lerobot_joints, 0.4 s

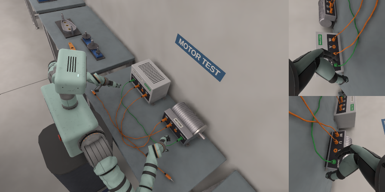R joints 6 59 -25 121 34 -51 7, 443 -300 112, 52 -34 -79, 64 76 9, 54, tips 12 6 104, 18 73 105, 3 73 105. L joints 0 63 -29 133 25 -66 30, 380 303 112, 41 43 -80, -76 65 -4, 55, tips 13 -6 105, 18 -73 105, 3 -73 105. Torso joints 369. Base. Camera -57 -539 1208, 42 46 -78, 83 -55 12
{"right_j1.pos": 5.7, "right_j2.pos": 58.8, "right_j3.pos": -25.2, "right_j4.pos": 120.9, "right_j5.pos": 33.6, "right_j6.pos": -50.9, "right_j7.pos": 6.9, "right_grip.pos": 67, "right_thumb_x.pos": 12.3, "right_thumb_y.pos": 5.9, "right_thumb_z.pos": 104.3, "right_index_x.pos": 17.7, "right_index_y.pos": 72.7, "right_index_z.pos": 105.3, "right_middle_x.pos": 3.5, "right_middle_y.pos": 72.8, "right_middle_z.pos": 105.0, "left_j1.pos": 0.1, "left_j2.pos": 63.5, "left_j3.pos": -28.6, "left_j4.pos": 133.2, "left_j5.pos": 25.2, "left_j6.pos": -66.3, "left_j7.pos": 29.9, "left_grip.pos": 68, "left_thumb_x.pos": 12.9, "left_thumb_y.pos": -5.5, "left_thumb_z.pos": 104.6, "left_index_x.pos": 18.2, "left_index_y.pos": -72.8, "left_index_z.pos": 105.0, "left_middle_x.pos": 3.3, "left_middle_y.pos": -72.9, "left_middle_z.pos": 105.2, "t1.pos": 368.8, "forward.pos": 0.0, "left.pos": 0.0, "turn_left.pos": 0.0}

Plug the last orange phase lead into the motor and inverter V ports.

{"right_j1.pos": -5.8, "right_j2.pos": 53.3, "right_j3.pos": -16.2, "right_j4.pos": 124.2, "right_j5.pos": 24.0, "right_j6.pos": -57.6, "right_j7.pos": 18.2, "right_grip.pos": 68, "right_thumb_x.pos": 12.5, "right_thumb_y.pos": 5.2, "right_thumb_z.pos": 104.6, "right_index_x.pos": 17.5, "right_index_y.pos": 73.3, "right_index_z.pos": 105.3, "right_middle_x.pos": 3.4, "right_middle_y.pos": 73.0, "right_middle_z.pos": 105.0, "left_j1.pos": -12.1, "left_j2.pos": 54.5, "left_j3.pos": -24.0, "left_j4.pos": 138.7, "left_j5.pos": 15.4, "left_j6.pos": -81.1, "left_j7.pos": 43.3, "left_grip.pos": 68, "left_thumb_x.pos": 13.0, "left_thumb_y.pos": -5.2, "left_thumb_z.pos": 104.5, "left_index_x.pos": 18.1, "left_index_y.pos": -72.9, "left_index_z.pos": 105.0, "left_middle_x.pos": 3.3, "left_middle_y.pos": -73.1, "left_middle_z.pos": 105.2, "t1.pos": 368.7, "forward.pos": 0.1, "left.pos": 0.0, "turn_left.pos": 0.0}
